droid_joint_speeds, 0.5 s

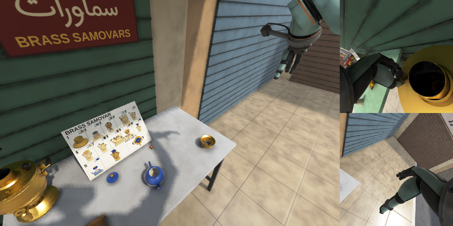R joints 125 80 -104 82 -137 115 -138, 520 -439 577, 0 0 -100, 50 -87 1, 81, tips 13 -10 103, 18 89 104, 3 90 105. L joints 15 81 -20 88 77 -103 130, 395 630 244, 0 0 -100, -3 -100 0, 18, tips 13 -23 104, 20 -55 105, 5 -54 105. Torso joints 317. Base. Camera 112 -9 742, 80 -9 -60, -10 -99 1

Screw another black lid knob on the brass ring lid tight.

[-0.03, -0.01, 0.01, 0.00, 0.01, -0.03, 0.02, 0.00, 0.000, 0.000, 0.000, 0.000, 0.000, 0.000, 0.000, 0.000, 0.000, -0.81, 0.27, 0.43, -0.04, 0.15, 1.90, -2.73, 0.97, 0.001, -0.008, -0.004, 0.000, 0.004, -0.001, 0.001, 0.004, -0.002, 0.008, 0.000, 0.000, 0.000]
